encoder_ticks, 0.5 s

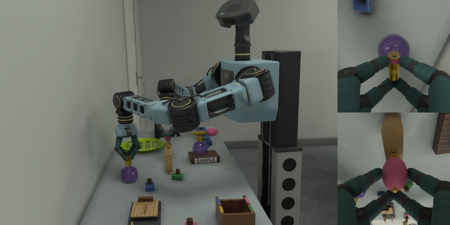R joints 36 53 -42 134 74 -88 -107, 360 -109 137, 6 39 -92, -99 14 -1, 29, tips 19 -21 131, 19 24 131, -19 6 130, -19 -6 130. L joints 73 16 -75 74 -109 95 64, 532 53 106, 0 0 -100, 99 17 0, 11, tips 18 14 130, 19 -13 131, -19 -5 131, -19 7 131. Torso joints 694. Base. Camera 466 1293 531, -8 -98 -21, -100 9 -4
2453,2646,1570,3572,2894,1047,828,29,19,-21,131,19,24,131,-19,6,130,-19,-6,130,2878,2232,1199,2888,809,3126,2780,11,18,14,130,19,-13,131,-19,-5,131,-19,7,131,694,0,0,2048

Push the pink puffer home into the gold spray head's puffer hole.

2466,2618,1622,3513,2964,1043,1013,13,19,-14,129,19,11,127,-19,-5,125,-19,5,126,2899,2248,1163,2908,841,3105,2316,0,18,7,128,19,-1,125,-19,8,124,-19,-6,125,694,0,0,2048
